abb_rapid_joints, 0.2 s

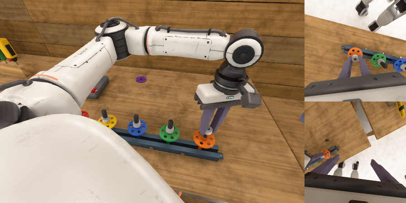R joints 117 15 -98 71 -65 98 -124, 504 -70 293, 0 0 -100, 0 -100 0, 128. L joints 94 39 -88 105 95 -94 125, 442 154 148, 0 0 -100, -86 51 0, 27. Torso joints 339. Base. Head 49 42. Camera 125 63 515, 49 56 -67, 75 -66 0
T_ROB_R: MoveAbsJ [117.4,15.3,-98.0,71.1,-64.9,98.1,-124.3], vmax, fine, tool0;
T_ROB_R: g_MoveTo 128.0;
T_ROB_L: MoveAbsJ [94.4,38.8,-87.7,104.7,94.8,-94.2,125.4], vmax, fine, tool0;
T_ROB_L: g_MoveTo 26.5;
Set_torso [338.7];
Set_base [0.0,0.0,0.0];
Set_head [49.0,42.0];

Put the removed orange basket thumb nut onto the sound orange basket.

T_ROB_L: MoveAbsJ [92.7,39.0,-88.4,105.1,92.9,-92.7,125.5], vmax, fine, tool0;
T_ROB_L: g_MoveTo 0.1;
